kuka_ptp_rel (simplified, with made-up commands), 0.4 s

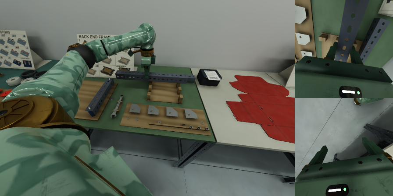R joints 41 122 -22 122 148 -99 47, 342 -457 207, 0 -1 -100, 0 100 -1, 110. L joints 100 59 -78 84 128 -121 11, 563 406 118, 2 0 -100, 82 57 2, 40. Torso joints 219. Base. Head 42 46. Camera 180 55 448, 51 47 -72, 67 -74 0

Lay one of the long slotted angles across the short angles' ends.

L: PTP_REL {A1 -2.08, A2 17.67, A3 1.19, A4 17.73, A5 2.21, A6 1.58, A7 -0.56}
L: GRIP(29.5)
